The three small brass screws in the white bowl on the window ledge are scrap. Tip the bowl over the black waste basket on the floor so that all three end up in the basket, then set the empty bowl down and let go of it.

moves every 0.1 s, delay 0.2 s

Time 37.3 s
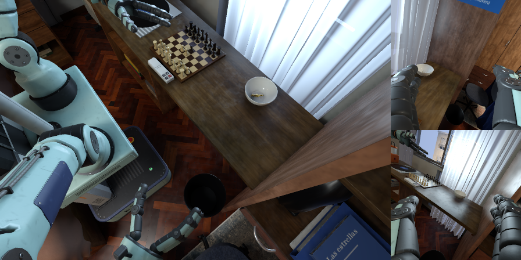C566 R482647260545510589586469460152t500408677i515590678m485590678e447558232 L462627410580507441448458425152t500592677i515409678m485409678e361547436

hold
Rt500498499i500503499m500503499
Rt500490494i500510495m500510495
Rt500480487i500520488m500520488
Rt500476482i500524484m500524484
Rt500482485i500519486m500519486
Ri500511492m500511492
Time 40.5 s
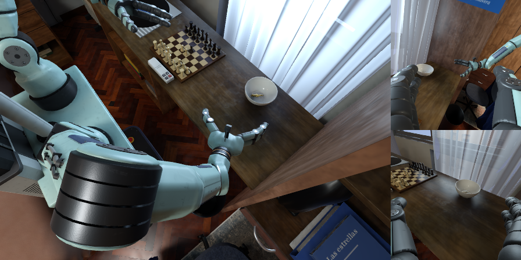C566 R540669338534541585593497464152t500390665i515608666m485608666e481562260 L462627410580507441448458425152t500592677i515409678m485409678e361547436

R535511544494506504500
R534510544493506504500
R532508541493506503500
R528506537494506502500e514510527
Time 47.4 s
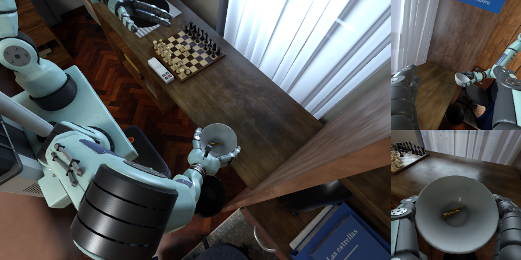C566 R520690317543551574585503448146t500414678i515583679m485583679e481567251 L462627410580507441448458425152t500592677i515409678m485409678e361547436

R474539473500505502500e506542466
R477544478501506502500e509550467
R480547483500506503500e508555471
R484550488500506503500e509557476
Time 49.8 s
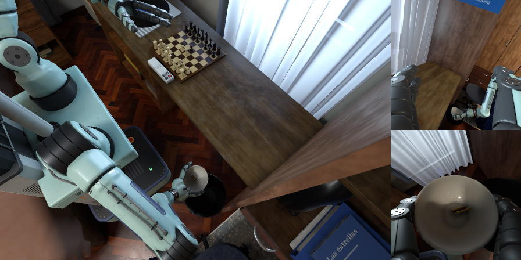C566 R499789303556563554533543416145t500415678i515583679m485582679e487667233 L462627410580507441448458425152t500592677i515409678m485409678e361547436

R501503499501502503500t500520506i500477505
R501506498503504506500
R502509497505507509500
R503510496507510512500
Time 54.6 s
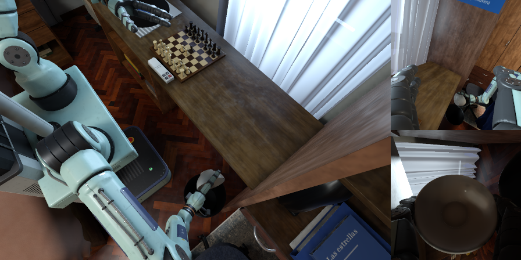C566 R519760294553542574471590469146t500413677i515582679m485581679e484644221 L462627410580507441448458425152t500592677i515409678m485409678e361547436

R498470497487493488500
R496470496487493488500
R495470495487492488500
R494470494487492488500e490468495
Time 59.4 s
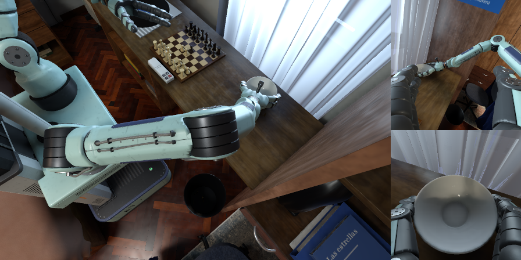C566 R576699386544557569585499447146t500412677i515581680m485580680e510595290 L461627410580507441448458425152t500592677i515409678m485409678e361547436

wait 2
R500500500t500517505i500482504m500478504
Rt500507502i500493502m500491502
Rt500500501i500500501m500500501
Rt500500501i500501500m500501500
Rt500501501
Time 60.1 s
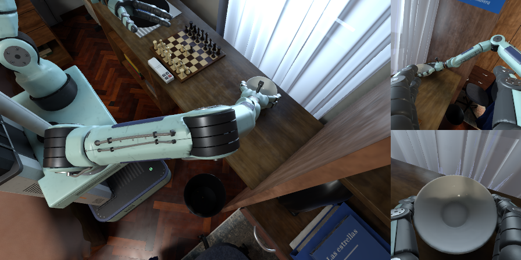C566 R577699386544557569585499447149t500410676i515582680m485581680e510595290 L462627410580507441448458425152t500592677i515409678m485409678e361547436

Rt500502501i500499500m500500501
Rt500501501i500501501m500501501
Rt500497499i500506499m500507499
Rt500495498i500509498m500510497
Rt500495497i500509496m500509496
Ri500505498m500505498
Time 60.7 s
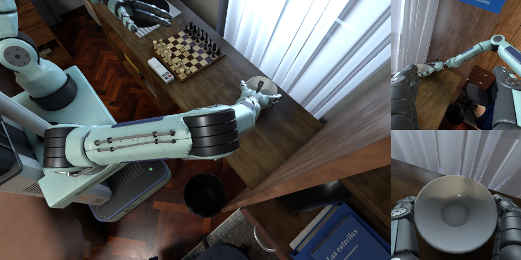C566 R576699386544557569585499447152t500406676i515587679m485586679e510595290 L462627410580507441448458425152t500592677i515409678m485409678e361547436

Rt500500499m500501499
Rt500502501
Ri500499500
hold
hold
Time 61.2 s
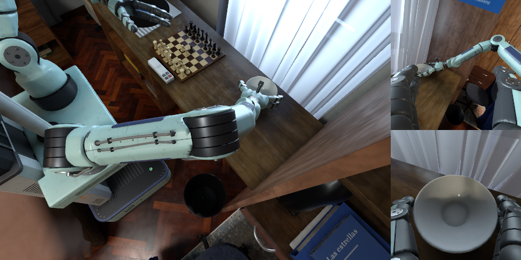C566 R577699386544557569585499447152t500403674i515595676m485594676e510595290 L462627410580507441448458425152t500592677i515409678m485409678e361547436

Rm500501499
R498497497t500497499i500503498m500504498
R496493494500500501500t500499500i500501500m500501500
R493483488t500497498i500504498m500504498
R489472482t500501500i500499500m500499500
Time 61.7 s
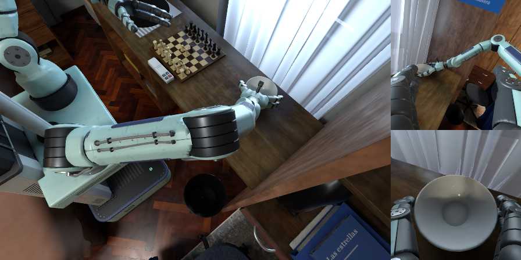C566 R576698385543557569585500447152t500402674i515596675m485596675e509593289 L462627410580507441448458425152t500592677i515409678m485409678e361547436

R486463477t500498498i500502498m500502498
R484460474t500501500i500499500m500499500e478467470
R484462475t500497498i500503498m500503498e477471468
R485466476t500494496i500506496m500506496e478476469
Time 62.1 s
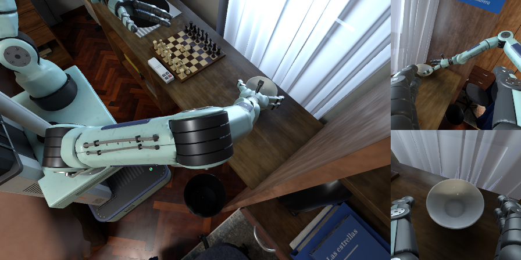C566 R570684376544558569585500447152t500402673i515597674m485597674e502581280 L462627410580507441448458425152t500592677i515409678m485409678e361547436

R489475483t500491494i500509494m500509494e483483476
R493484490e490491484
R497493496e496497491
Re498499496
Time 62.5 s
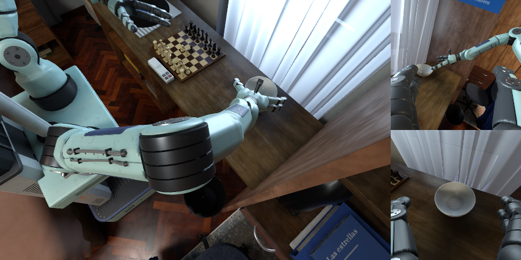C566 R565674369544558569585500447152t500394667i515604669m485604669e494572271 L461627410580507441448458425152t500592677i515409678m485409678e361547436

hold
hold
hold
hold
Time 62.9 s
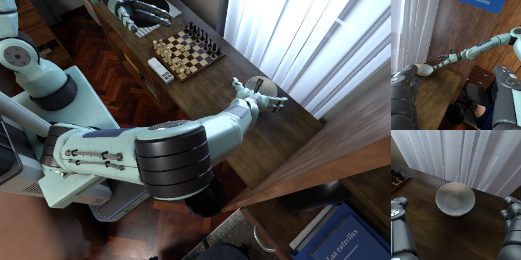C566 R565673368543558569585500447152t500393666i515606668m485606668e494572270 L462627410580507441448458425152t500592677i515409678m485409678e361547436

hold
R499500500
hold
hold
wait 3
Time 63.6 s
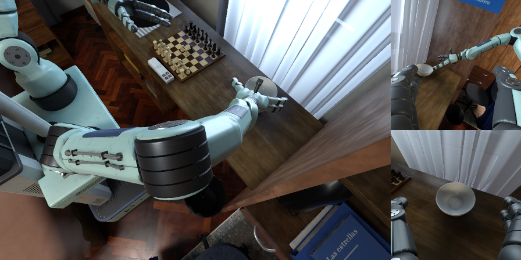C566 R565673368543558569585500447152t500393666i515606668m485606668e494572270 L462627410580507441448458425152t500592677i515409678m485409678e361547436

hold
hold
hold
hold
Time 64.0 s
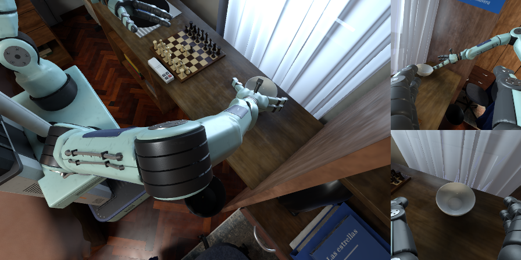C566 R565673368543558569585500447152t500393666i515606668m485606668e494572270 L462627410580507441448458425152t500592677i515409678m485409678e361547436

done
